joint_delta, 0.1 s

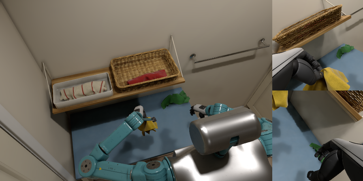R joints 29 45 -44 136 29 -84 43, 380 -159 252, 0 0 -100, 95 33 0, 44, tips 15 17 124, 21 76 125, 4 77 125. L joints 50 59 -41 139 57 -81 68, 395 176 376, -2 -31 -95, -100 7 0, 0, tips 16 -42 123, 21 -57 125, 5 -55 124. Torso joints 435. Base. Camera -164 346 1386, 60 -14 -79, -27 -96 -3

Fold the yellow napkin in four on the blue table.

R499498510512500488498500t500500500i500500500m500500500 L504499515509507487503500t504469483i499523489m501510495 T475 B500500500
